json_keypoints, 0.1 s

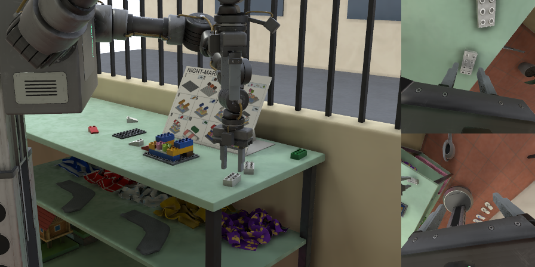R 459 -292 364, 0 0 -100, 0 -100 0, 110. L 528 82 54, 0 -1 -100, 84 -55 0, 44. Base. Camera 301 -1313 560, 9 96 -27, 100 -9 0
{"right": {"points": [459.1, -291.7, 483.8, 459.0, -226.8, 363.7, 459.0, -356.8, 363.8]}, "left": {"points": [527.6, 82.9, 174.4, 554.4, 64.7, 54.5, 500.8, 99.8, 54.3]}, "base": [0.0, 0.0, 0.000]}

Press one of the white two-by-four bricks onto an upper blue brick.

{"right": {"points": [459.1, -292.0, 483.6, 459.0, -227.1, 363.5, 459.0, -357.1, 363.6]}, "left": {"points": [527.9, 82.7, 174.0, 554.5, 64.7, 54.0, 500.9, 99.8, 54.0]}}
